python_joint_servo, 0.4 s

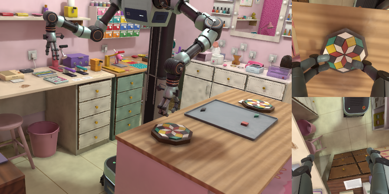R joints 29 7 85 7 -114 -91, 552 -282 242, 0 0 -100, 0 100 0, 126, tips 0 -75 146, 12 74 147, -12 74 147. L joints -29 66 89 66 -61 11, 305 565 113, 0 1 -100, -98 -20 0, 48, tips 0 33 130, 12 -31 131, -12 -32 131. Torso joints 931. Base. Camera 1199 1449 629, -61 -72 -33, -78 62 8
right.servo_j([0.504, 0.121, 1.482, 0.116, -1.988, -1.584])
right.gripper.move(0.126)
right.move_thumb(0.000, -0.075, 0.146)
right.move_index(0.012, 0.074, 0.147)
right.move_middle(-0.012, 0.074, 0.147)
left.servo_j([-0.504, 1.153, 1.559, 1.146, -1.058, 0.191])
left.gripper.move(0.048)
left.move_thumb(0.000, 0.033, 0.130)
left.move_index(0.012, -0.031, 0.131)
left.move_middle(-0.012, -0.032, 0.131)
torso.move(0.931)
base.move(0.000, 0.000, 0.000)

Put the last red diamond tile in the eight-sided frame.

right.servo_j([0.503, 0.121, 1.486, 0.115, -1.989, -1.583])
left.servo_j([-0.515, 1.251, 1.723, 1.169, -1.107, 0.361])
left.move_index(0.012, -0.032, 0.131)
